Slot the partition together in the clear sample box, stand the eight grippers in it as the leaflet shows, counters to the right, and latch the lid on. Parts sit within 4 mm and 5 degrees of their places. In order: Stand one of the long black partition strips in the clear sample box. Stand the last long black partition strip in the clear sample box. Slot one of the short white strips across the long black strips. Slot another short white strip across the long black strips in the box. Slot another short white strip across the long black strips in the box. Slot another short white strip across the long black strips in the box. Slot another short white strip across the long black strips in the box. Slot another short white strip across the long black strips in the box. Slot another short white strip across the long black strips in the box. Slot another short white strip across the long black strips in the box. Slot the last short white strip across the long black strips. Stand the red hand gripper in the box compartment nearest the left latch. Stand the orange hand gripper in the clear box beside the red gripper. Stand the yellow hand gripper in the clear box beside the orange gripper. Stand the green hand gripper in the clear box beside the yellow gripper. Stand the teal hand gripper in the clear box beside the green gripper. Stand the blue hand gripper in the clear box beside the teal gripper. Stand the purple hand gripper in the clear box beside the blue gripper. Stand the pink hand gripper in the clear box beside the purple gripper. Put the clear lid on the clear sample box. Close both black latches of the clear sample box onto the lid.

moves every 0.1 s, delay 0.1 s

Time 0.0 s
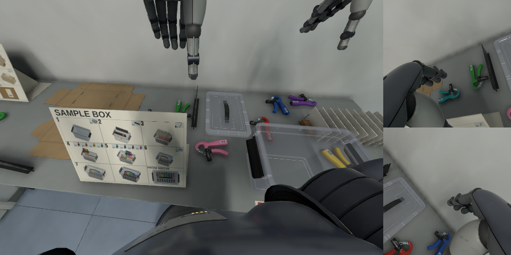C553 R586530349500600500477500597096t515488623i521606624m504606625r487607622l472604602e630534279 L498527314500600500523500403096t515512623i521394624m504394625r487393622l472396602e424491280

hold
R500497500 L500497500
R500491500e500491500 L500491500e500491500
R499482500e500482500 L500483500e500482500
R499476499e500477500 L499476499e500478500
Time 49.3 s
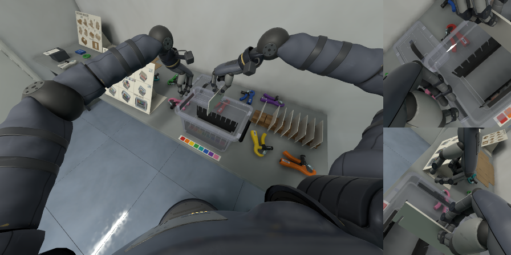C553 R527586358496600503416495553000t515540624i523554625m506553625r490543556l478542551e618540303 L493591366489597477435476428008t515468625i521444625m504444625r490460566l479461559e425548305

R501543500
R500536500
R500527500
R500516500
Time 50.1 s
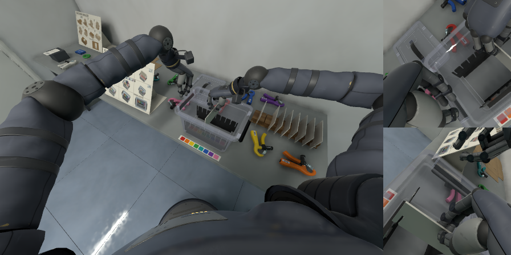C553 R527606358496600503416495553000t515540624i523554625m506553625r490543556l478542551e617544304 L492591366489597477435476428008t515468625i521444625m504444625r490460566l479461559e425548305

R500503501500497501500 Li502495500m502494500
R500507501500495502500
R500511501500496501500
R500512501499497501500
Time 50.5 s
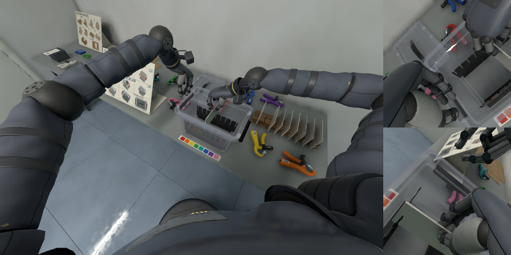C553 R527607358494600503414494550000t515540624i523554625m506553625r490543556l478542551e617545304 L492591366489597477435476428012t515468625i523441625m505440625r490460566l479461559e425548305

R500514501
R501514502498499501500
R501515502497500502500
R502515503496500502500
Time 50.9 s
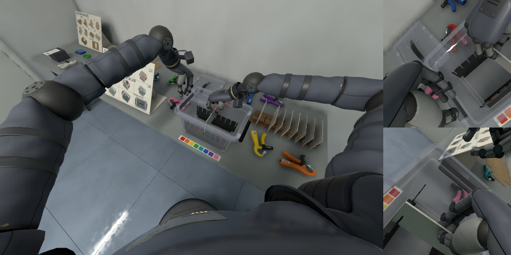C553 R527613358493600500412493548000t515540624i523554625m506553625r490543556l478542551e617548305 L492591366489597477435476428014t515468625i523440625m506438625r490460566l479461559e425548305

R502514503497500502500t499507498
R502511503498500502500e499501502
R501509501
R499507499
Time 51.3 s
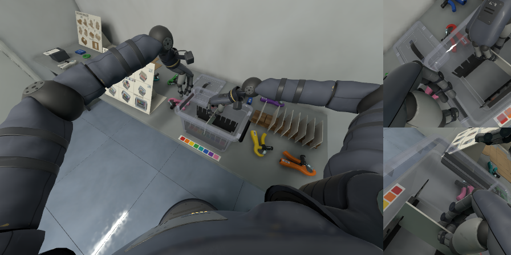C553 R528620360489599495413493548000t515539624i523554625m506553625r490543556l478542551e615550306 L492591366489597477435476428014t515468625i523440625m506438625r490460566l479461559e425548305

R498507497502500499500
R498507496503500498500
R497508495504500497500
R497510496504500497500
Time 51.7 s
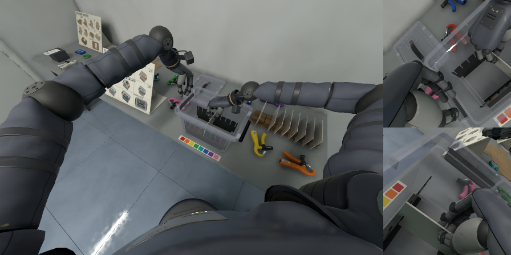C553 R527623359491600498412493548000t515539624i523554625m506553625r490543556l478542551e615550307 L492591366489597477435476428014t515468625i523440625m506438625r490460566l479461559e425548305

R498513498503500498500
R500515500
R501514500
R500511500
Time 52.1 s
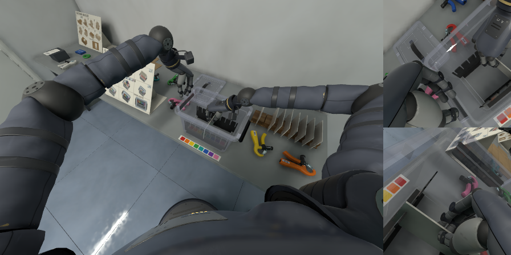C553 R527628358494600502412494548000t515539624i523554625m506553625r490543556l478542551e614551308 L492591366489597477435476428014t515468625i523440625m506438625r490460566l479461559e425548305

R500507500
hold
hold
Rt501496500i500502500m500502500
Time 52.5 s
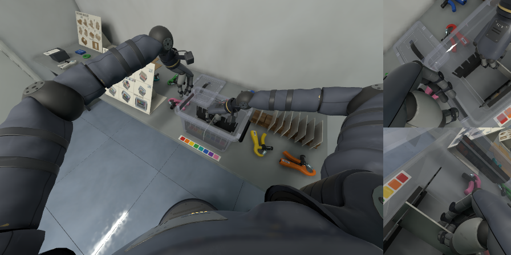C553 R527632358494600502412494548000t515539624i523554625m506553625r490543556l478542551e613553309 L492591366489597477435476428014t515468625i523440625m506438625r490460566l479461559e425548305

Rt502497500
Rt503498500i500502500
Rt501498500i500502500m501502500
Rt499499500i499501500m499502500
hold
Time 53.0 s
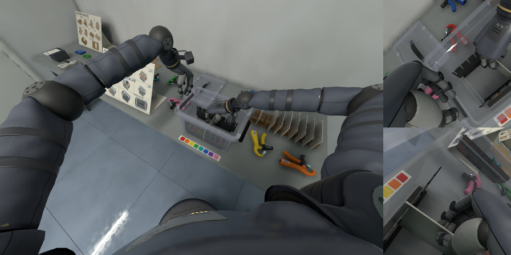C553 R527632358494600502412494548005t517536624i523557625m506556625r490543556l478542551e613553309 L492591366489597477435476428014t515468625i523440625m506438625r490460566l479461559e425548305

Rm499501500
Ri499500500m499500500
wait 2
R500491500i499500500
R500482500
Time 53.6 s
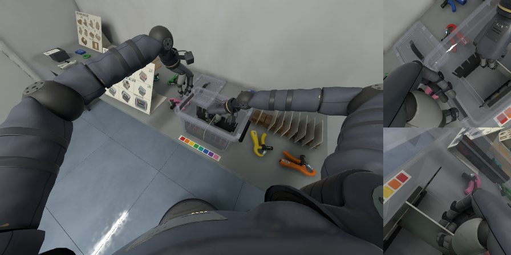C553 R527631358494600502412494548006t515536624i522557625m504557625r490543556l478542551e614552308 L492591366489597477435476428014t515468625i523440625m506438625r490460566l479461559e425548305

R500471499
R501463500e507486493 Le500500501
R510460504
R521461508
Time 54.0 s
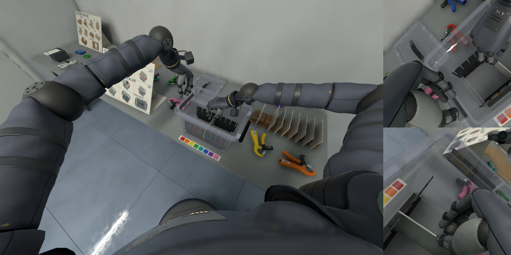C553 R528619358494600502412493548006t515536624i521557625m504557625r490543556l478542551e617548305 L492592366489597477435475428014t515468625i523440625m506438625r490460566l479461559e425549305

R533465512
R540468515
R544473516
R546476515499500499500
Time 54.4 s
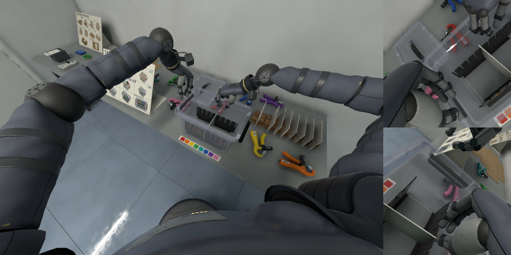C553 R540605363494600502412493548006t515536624i521557625m504557625r490543556l478542551e622547298 L492592366489597477435476428014t515468625i523440625m506438625r490460566l479461559e425549305

R549483513499501496500
R551490512498501493500
R552498510497501492500
R552505508497502492500
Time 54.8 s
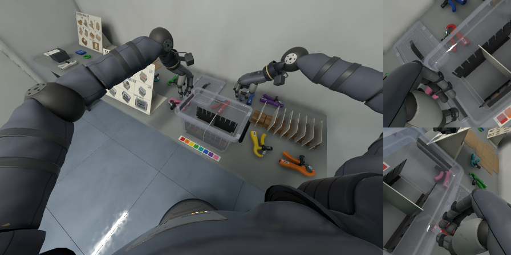C553 R562598369499600501413499548006t515536624i521557625m504557625r490543556l478542551e626547292 L492592366489597477435476428014t515468625i523440625m506438625r490460566l479461559e425549305

R552511505497502492500
R551514504497502492500
R550517504497501493500
R550520504497501494500
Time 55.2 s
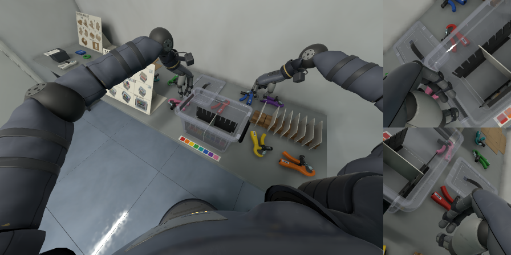C553 R588602371511599495415512551006t515536624i521557625m504557625r490543556l478542551e627548289 L492592366489597477435476428014t515468625i523440625m506438625r490460566l479461559e425549305

R548524504497502494500
R545527503497502495500
R541530503497501496500
R535530503497500497500
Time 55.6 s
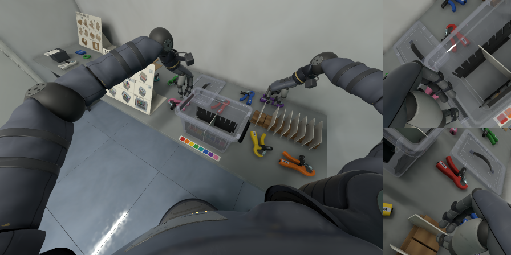C553 R609613373518598490417521552006t515536624i521557625m504557625r490543556l478542551e626550291 L492592366489597477435476428014t515468625i523440625m506438625r490460566l479461559e425549305

R526524502
R516515501500501499500
R508507500500501499500
hold
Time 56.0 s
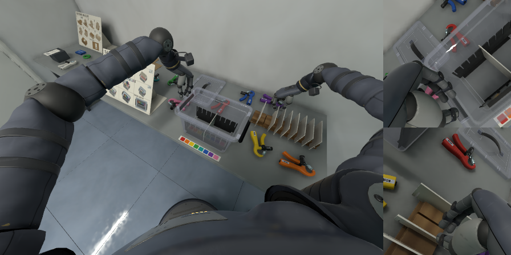C553 R619622373520597487418523552006t515536624i521557625m504557625r490543556l478542551e625552293 L492592366489597477435476428014t515468625i523440625m506438625r490460566l479461559e425549305

hold
hold
Rt500495501i500495499m500496498
Rt501494501
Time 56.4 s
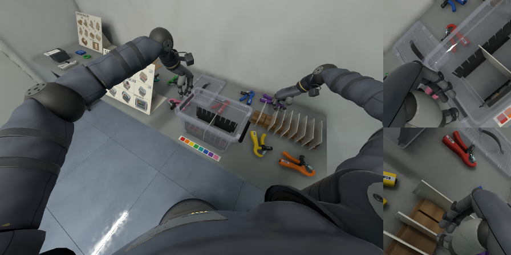C553 R619623373520597487418524552006t515536624i521557625m504557625r490543556l478542551e625552294 L492592366489597477435476428014t515468625i523440625m506438625r490460566l479461559e425549305

Rm500496498
Rt500495500i500496498m500496497
Rt500495500i500497499m500496498
Rt499495500m500496498
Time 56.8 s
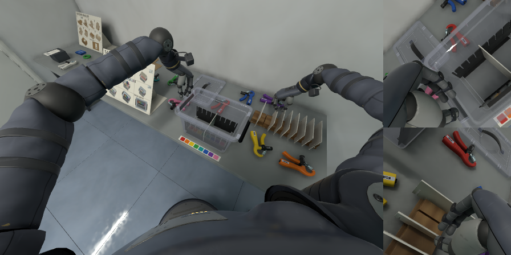C553 R619623373520597487418524552007t516530625i521552624m504552622r490543556l478542551e625552294 L492592366489597477435476428014t515468625i523440625m506438625r490460566l479461559e425549305

Rt499494500i500498499m500497498
Rt499494500i500499499
Rt499494500
Ri500499499m500499498
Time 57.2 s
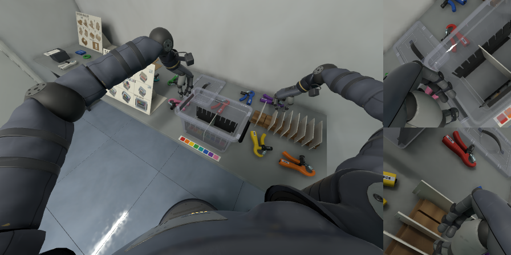C553 R619623373520597487418524552011t515522625i521548622m504548619r490543556l478542551e625552294 L492592366489597477435476428014t515468625i523440625m506438625r490460566l479461559e425549305

Rt500498500
Rm500499499
R499501500t500501500i500498499
R498508501
R497515502i500498499
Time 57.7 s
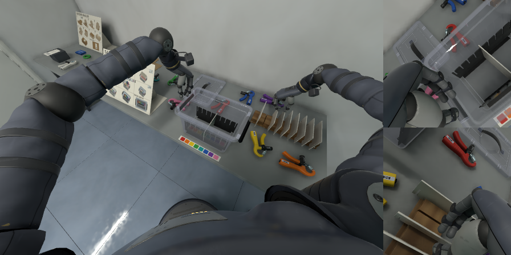C553 R619623373520597487418524552012t515520625i521547621m504546618r490543556l478542551e625552294 L492592366489597477435476428014t515468625i523440625m506438625r490460566l479461559e425549305

R498520502500499499500
R499521501i500499499
R501518499500500500500
R502513498
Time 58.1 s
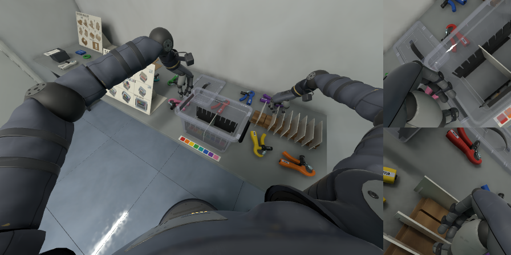C553 R618631374521597487418525551011t515520625i521545620m504546618r490543556l478542551e623555296 L492592366489597477435476428014t515468625i523440625m506438625r490460566l479461559e425549305

R502507498
hold
hold
hold
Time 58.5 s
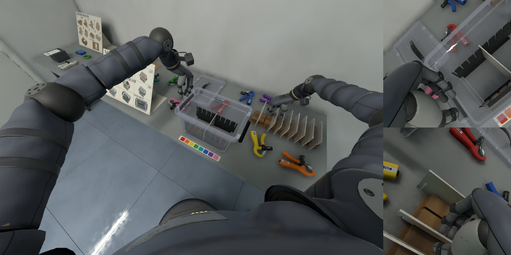C553 R619635374521597487418524551010t515520625i521545620m504546618r490543556l478542551e623556296 L492592366489597477435476428014t515468625i523440625m506438625r490460566l479461559e425549305

Rt498505501
hold
Rt498505501
Rt500508500
Rt501510499
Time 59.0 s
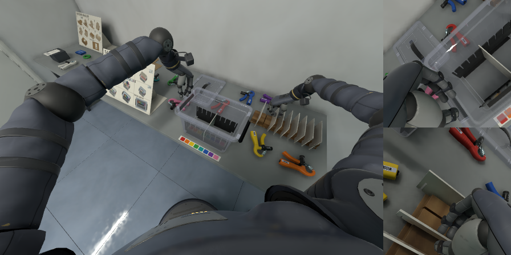C553 R619635374521597487418524551006t513525626i521545620m504546618r490543556l478542551e623556296 L492592366489597477435476428014t515468625i523440625m506438625r490460566l479461559e425549305

Rt502511499
Rt502511498
Rt502512497
Rt503514497i499498499
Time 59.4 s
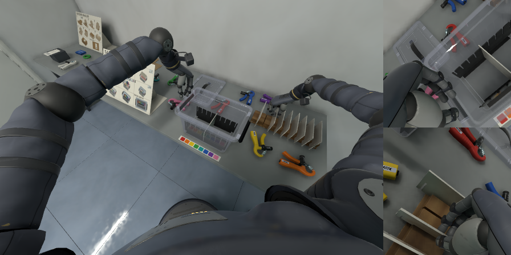C553 R619634374521597487418524551000t514533626i521546620m504547618r490543556l478542551e623556296 L492592366489597477435476428014t515468625i523440625m506438625r490460566l479461559e425549305

Rt503515496i499496498m500498499
Rt503515496i499495497
Rt503516495i499494496m501496498
R500499500t504516495m501495498
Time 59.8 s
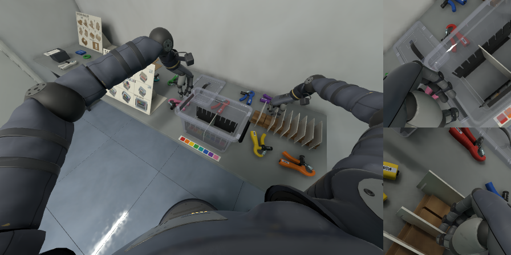C553 R619634374521597487418524551000t514535626i520547620m504548619r490543556l478542551e623556296 L492592366489597477435476428014t515468625i523440625m506438625r490460566l479461559e425549305

R500491500
R499482500
R495475499
R489470498
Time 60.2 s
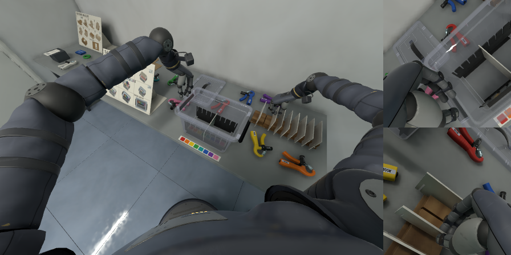C553 R619629373521597487418524551000t515535625i519547620m505547619r490543556l478542551e624554294 L492592366489597477435475428014t515468625i523440625m506438625r490460566l479461559e425549305

R480463496
R472458495499499500500
R469456494499498500500
R467456493500498500500
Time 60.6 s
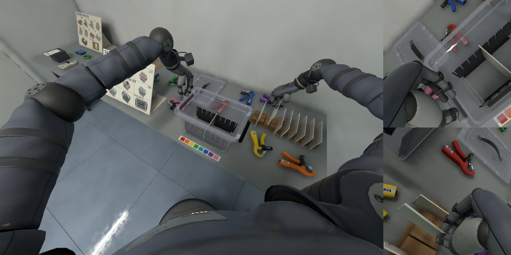C553 R609613372521597487417525550000t515535626i519547620m505547619r490543556l478542551e626550291 L492592366489597477435475428014t515468625i523440625m506438625r490460566l479461559e425549305

R466457491500498500500e502489496 Le500500501
R464458489499498501500
R462461487
R461464484500499500500
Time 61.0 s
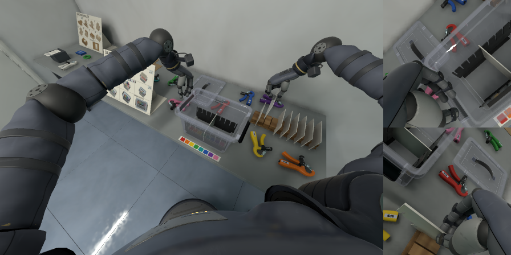C553 R594595368521597488416524548000t515535625i519547620m505547619r490543556l478542551e627547289 L492593366489597477435475428014t515468625i523440625m506438625r490460566l479461559e425550305

R459468481
R458473478500500501500
R456479475500501501500
R454484473
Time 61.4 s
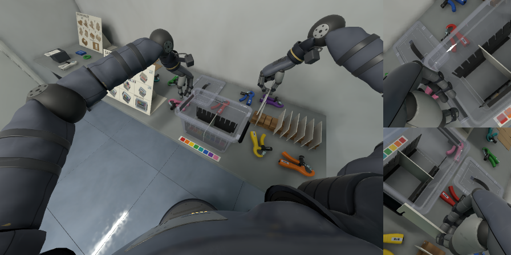C553 R576582359521597489416524548000t515535625i519547620m505547619r490543556l478542551e627545289 L492593366489597477435475428014t515468625i523440625m506438625r490460566l479461559e425550305

R453491472500502501500e497495504
R455499472500503501500e496493505
R462515475e497500505
R470529480e498504504
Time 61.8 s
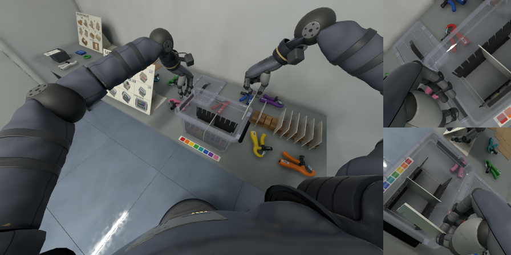C553 R558578348521597489417523550000t515535625i519547620m505547619r490543556l478542551e626543291 L492592366489597477435475428014t515468625i523440625m506438625r490460566l479461559e425549305

R484539489
R495542497
R500543500
R501540500
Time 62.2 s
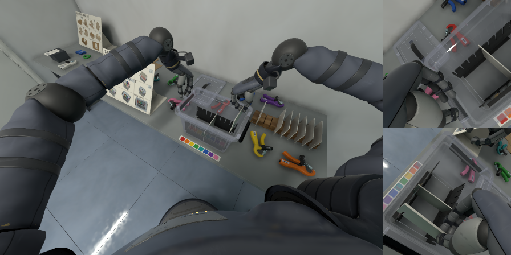C553 R550596343520597488417523550000t515535625i519547620m505547619r490543556l478542551e626546292 L492592366489597477435476428014t515468625i523440625m506438625r490460566l479461559e425549305

R500532500
R500522500
R500511500
hold
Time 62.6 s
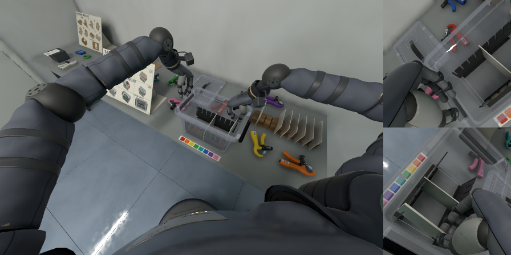C553 R550608343520597488417523550000t515535625i519547620m505547619r490543556l478542551e626549292 L492592366489597477435476428014t515468625i523440625m506438625r490460566l479461559e425549305

hold
hold
hold
R500503500501498499500
R500506500502496499500
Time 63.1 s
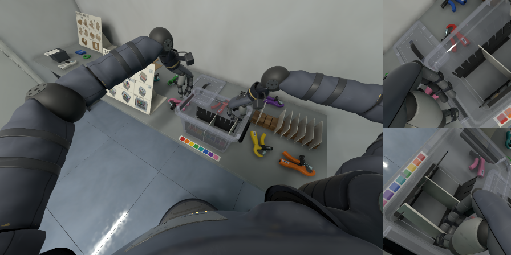C553 R550609343521597489416523550000t515535625i519547620m505547619r490543556l478542551e626549292 L492592366489597477435476428014t515468625i523440625m506438625r490460566l479461559e425549305

R499510500502495499500
R500512500501496499500
R500514500
R500515500
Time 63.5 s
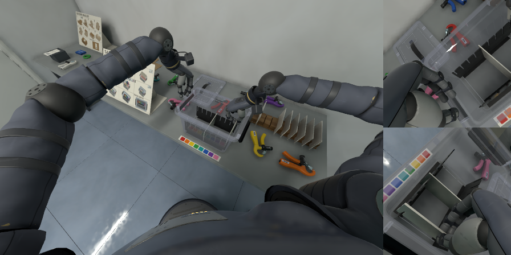C553 R550613343522597492414524545000t515535625i519547620m505547619r490543556l478542551e625550293 L492592366489597477435476428014t515468625i523440625m506438625r490460566l479461559e425549305

R500516500500500499500
R499517500500500498500
R499518500499500498500
R499518500499500498500e495500508
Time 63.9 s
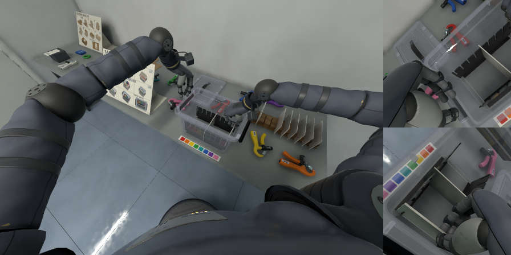C553 R550622343525597491415526545000t515535625i519547620m505547619r490543556l478542551e624552295 L492592366489597477435476428014t515468625i523440625m506438625r490460566l479461559e425549305

R499517501499500498500
R499516501499500498500
R498517500499500498500
R498516501499500498500
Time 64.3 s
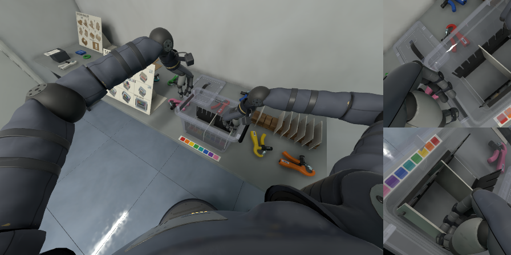C553 R550629344527596489415529545000t515535625i519547620m505547619r490543556l478542551e622552298 L492592366489597477435476428014t515468625i523440625m506438625r490460566l479461559e425549305

R499514501
R500512500
R500507500
hold
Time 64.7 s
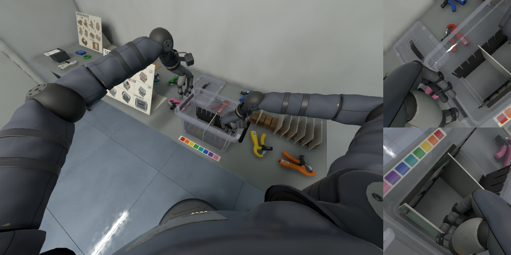C553 R550635344528595489416530544000t515534626i519547619m505547619r490543556l478542551e620554300 L492592366489597477435476428014t515468625i523440625m506438625r490460566l479461559e425549305

Rt500509497m500499499
Rt500513496
Rt498501498i499505502m500506503
Rt498497499i499506503
Rt499498499i499506503m500506504
Rt500494499i500505502
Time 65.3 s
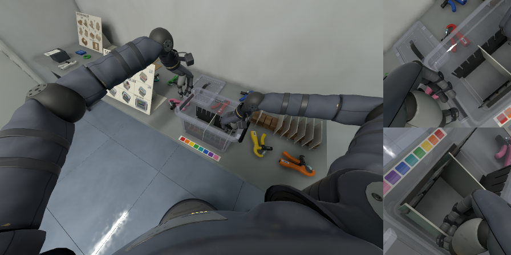C553 R550635344529595489416530545002t514533625i518550621m505551621r490543556l478542551e620554300 L492592366489597477435476428014t515468625i523440625m506438625r490460566l479461559e425549305

Rt501496500i500502501
Rt502499501i501500501m500501502
Rt503504501
Rt503504501i501500501
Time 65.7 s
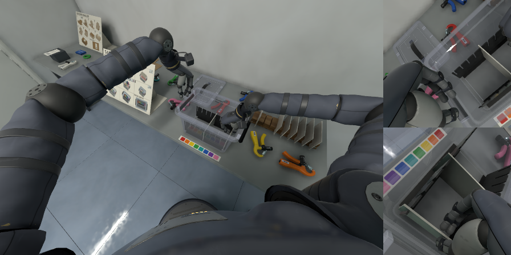C553 R550635344529595489416531544009t514530624i518553623m505554623r490543556l478542551e620554300 L492592366489597477435476428014t515468625i523440625m506438625r490460566l479461559e425549305

Rt501503501i501501501m499501501
Rt499502500
Rt498501499i500502501
Rt497501499
Rt496500498
R499498500t497499498 L500500500500501500500
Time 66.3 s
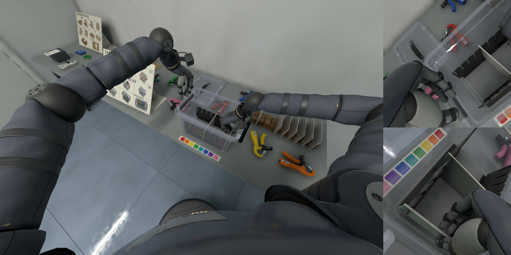C553 R550635344529595489416531544008t515532625i520555625m504555625r490543556l478542551e620554300 L492592366489597477435476428014t515468625i523440625m506438625r490460566l479461559e425549305

R499492500 L500500500500503500500
R499483501t501500500 L500500499501506500500
R497473502t504502501 L500501499501511500500
R495465504t506503501 L501501499501515501500
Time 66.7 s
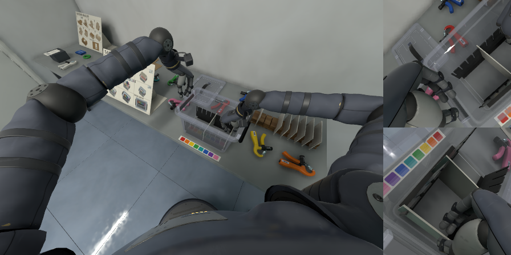C553 R550631344528595489416530545010t512530624i519555625m504555625r490543556l478542551e621553299 L492592366488597478432476431014t515468625i523440625m506438625r490460566l479461559e425550305

R493459509500498500500t503502501i501500500 L501501499501516501500
R493456515501496500500t500502500 L500501499501515501500
R494456522502492501500i501500501 L500500499500512500500
R496457527502488503500e492486509 L500500499500508500500
